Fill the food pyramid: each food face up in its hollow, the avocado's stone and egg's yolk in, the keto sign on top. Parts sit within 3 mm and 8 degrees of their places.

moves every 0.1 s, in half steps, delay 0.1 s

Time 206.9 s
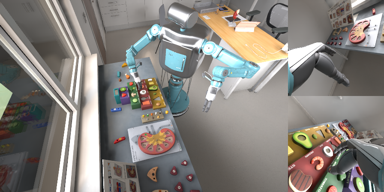C552 R473733464499600499540500409052t515513624i524580625m507580625e458705556 L593698385499600500537500593096t515512623i521394624m504394625e669669431

R443502595501476498500
R446502595500476500500
R447500596502476501500
R450500598503476500500
R453502601501476498500
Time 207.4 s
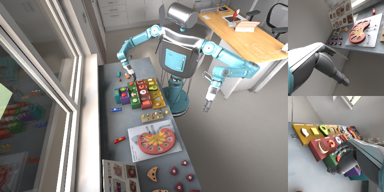C552 R458733490499600499560500420052t515513624i524580625m507580625e455695578 L593698385499600500537500593096t515512623i521394624m504394625e669669431

R456502601500476500500
R459502603502478501500
R462502603502478501500
R466500598503480500500
R471500592501482498500
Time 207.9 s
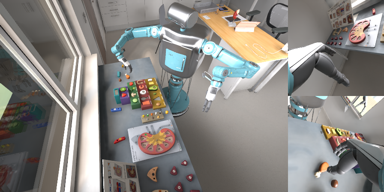C552 R447734517499600499575500434052t515513624i524580625m507580625e457677596 L593698385499600500537500593096t515512623i521394624m504394625e669669431

R476502588500482500500e496356512
R477504587502482501500e497358495
R474504591502484501500e503406492
R474514597500482500500e507454501
R476526598500480500500e508480506
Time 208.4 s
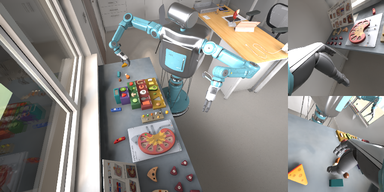C552 R440735542500600500584500446052t515513624i524580625m507580625e457650597 L593699385500600500537500593096t515512623i521394624m504394625e669669431

R481544589500482500500e500506503
R487554568502488501500e496524502
R493550541503492500500
R498538516
R500520503
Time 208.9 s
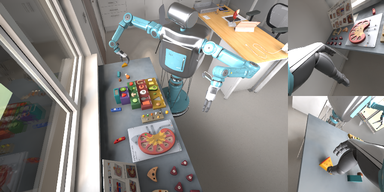C552 R436746560500600500590500457052t515513624i524580625m507580625e457655598 L593698385500600500537500593096t515512623i521394624m504394625e669669431

hold
hold
hold
hold
R500512500t500505500i500496500m500496500
R502522501t500506500i500490500m500491500
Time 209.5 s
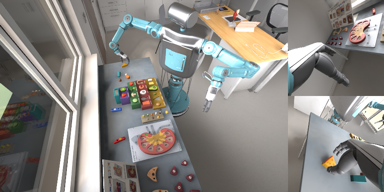C552 R436748560500600500590500457052t515513624i524580625m507580625e457657598 L593698385500600500537500593096t515512623i521394624m504394625e669669431

R502526501500502500500i500490500m500490500
R500522500t500505500i500495500m500495500
R500512500t501500500i500497500m500497500
Rt501503500i499499500m500499500
R500502500t501507499i499497499m500498499
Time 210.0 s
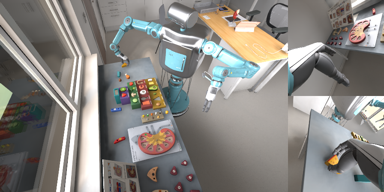C552 R436753560500600500590500456038t515518625i524571626m507571625e457661599 L593698385500600500537500593096t515512623i521394624m504394625e669669431

Rt501511498i499496499m500497499
hold
R500498500t500511498i499494499m500495499
R500484497
R499466492m500494498
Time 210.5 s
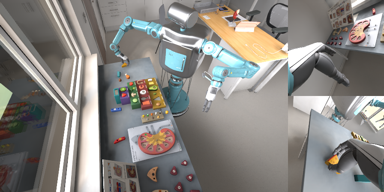C552 R436752560500600500590500456035t515521624i524570625m507571625e457660598 L593698385500600500537500593096t515512623i521394624m504394625e669669431

R498450468500502500500
R497442439498504499500
R497448413498504499500
R497460401500506500500
R496468395500508500500
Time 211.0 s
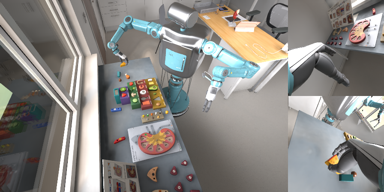C552 R435739542500600500588500453035t515521624i524570625m507571625e456665598 L593698385500600500537500593096t515512623i521394624m504394625e669669431

R499474392500508500500
R501478389500508500500
R505480387500508500500
R508482387499508502500
R511482389499510502500
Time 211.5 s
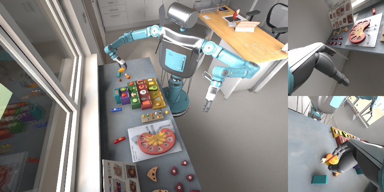C552 R436733513500600500585500447035t515521624i524570625m507571625e453690579 L593698385500600500537500593096t515512623i521394624m504394625e669669431

R516482390500510500500
R520480391500510500500
R524480392497510500500
R529480395497510500500
R536478396499510502500
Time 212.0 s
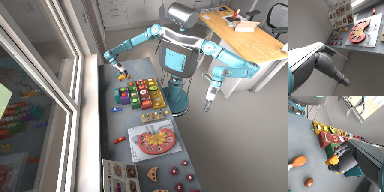C552 R442728483500600500580500439035t515521624i524570625m507571625e452695556 L593698385500600500537500593096t515512623i521394624m504394625e669669431

R542478398500510500500
R550478402500510500500
R556476407497512500500
R564474413497512500500
R572476419500512500500
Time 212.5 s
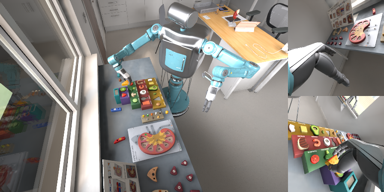C552 R456721457500600500573500432035t515521624i524570625m507571625e456694535 L593698385500600500537500593096t515512623i521394624m504394625e669669431

R579474425500512500500e518494448
R586474436497512500500t499510498i500495499
R593474446497512500500
R597476454500512500500
R603476464500512500500t500508499i499497500m500495499
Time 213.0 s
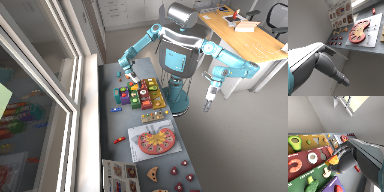C552 R479715441499600500565501424034t514521624i525569625m507571625e462694522 L593698385500600500537500593096t515512623i521394624m504394625e669669431

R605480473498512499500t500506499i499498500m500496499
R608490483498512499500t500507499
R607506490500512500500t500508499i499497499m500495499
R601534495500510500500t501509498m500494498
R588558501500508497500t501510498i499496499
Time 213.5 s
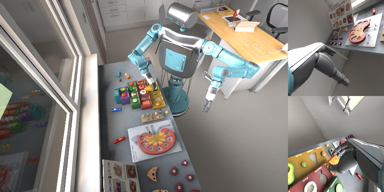C552 R508715436499600500556501417035t514520624i524569625m506571625e470698514 L593698385500600500537500593096t515512623i521394624m504394625e669669431

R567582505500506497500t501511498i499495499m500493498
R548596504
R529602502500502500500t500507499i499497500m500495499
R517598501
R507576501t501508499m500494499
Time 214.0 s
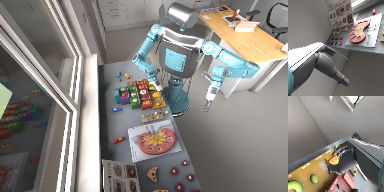C552 R520740437500600500553500415034t514521624i524568625m506571625e478711519 L593698385500600500537500593096t515512623i521394624m504394625e669669431

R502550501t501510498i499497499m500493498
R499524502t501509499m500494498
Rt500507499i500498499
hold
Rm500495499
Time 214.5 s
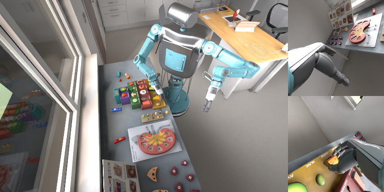C552 R520746437500600500553500415034t514520624i524568625m506571625e479714521 L593698385500600500537500593096t515512623i521394624m504394625e669669431

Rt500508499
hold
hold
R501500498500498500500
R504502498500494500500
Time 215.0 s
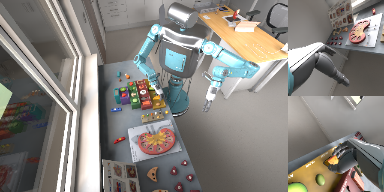C552 R520746437500600500554500416034t515521624i525568625m506571626e479713521 L593698385500600500537500593096t515512623i521394624m504394625e669669431

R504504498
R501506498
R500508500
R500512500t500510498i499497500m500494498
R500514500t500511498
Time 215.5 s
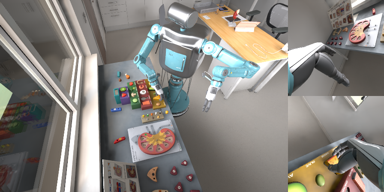C552 R521747437500600500556500417034t515520624i524568625m506570625e479714521 L593698385500600500537500593096t515512623i521394624m504394625e669669431

R498514499
R498512499t499512498
hold
hold
R500502497
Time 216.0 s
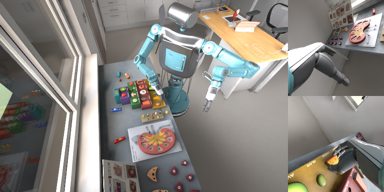C552 R521748437500600499556500417034t515519624i524567625m506569624e479714521 L593698385500600500537500593096t515512623i521394624m504394625e669669431

R500496497
R500492497
R498490499
hold
Rt499507499i499498499m501496499
